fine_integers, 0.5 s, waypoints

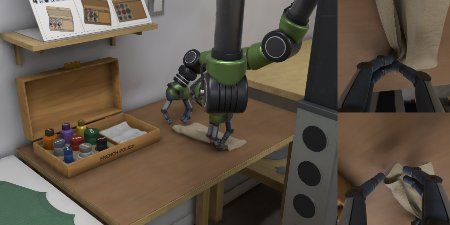R 558 -51 853, 0 0 -100, -34 -94 0, 39, tips 0 -29 145, 12 27 147, -12 28 147. L 327 -53 842, -1 -5 -100, -11 -99 5, 0, tips 0 4 142, 12 -7 144, -12 -5 144. Base. Camera -586 964 1527, 70 -60 -39, -64 -76 1
55849,-5149,85329,-30904,5420,13,3941,0,-2898,14549,1151,2748,14667,-1152,2757,14670,32746,-5251,84214,30878,-1660,-67,0,0,450,14161,1152,-658,14407,-1151,-528,14387,0,0,0

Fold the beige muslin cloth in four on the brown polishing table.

54939,-9254,86675,-29261,11297,42,5267,0,-3485,14538,1151,3358,14662,-1152,3462,14662,32715,-5254,84210,30885,-1658,-94,0,0,-1456,12964,1152,1019,13579,-1151,943,13623,0,-3,1
